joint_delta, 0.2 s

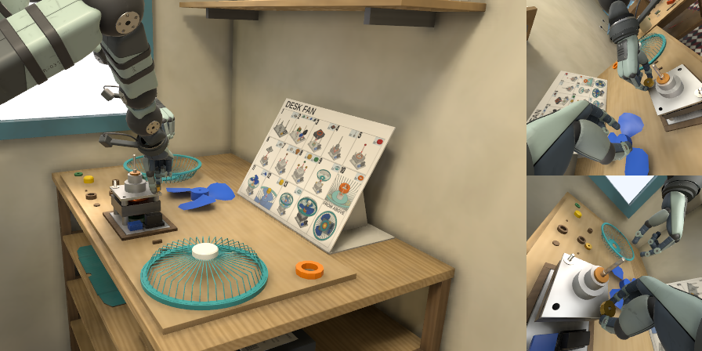R joints 125 7 41 107 13 4 -43, 477 36 100, -1 0 -100, 61 79 0, 9, tips 11 25 103, 13 58 105, 5 36 56, -8 34 51. L joints 139 8 -9 98 -38 -22 -52, 532 164 164, 0 0 -100, -49 87 0, 14, tips 13 -21 105, 13 -58 106, 5 -37 62, -8 -34 55. Torso joints 702. Base. Camera 123 -1003 469, 50 81 -30, 86 -51 4

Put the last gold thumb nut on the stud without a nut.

R524415550528694603854491t502502500i500495499m500500499r500500498 L499500500499500500500499t500500500i500500500m500500500r500500499 B500500500
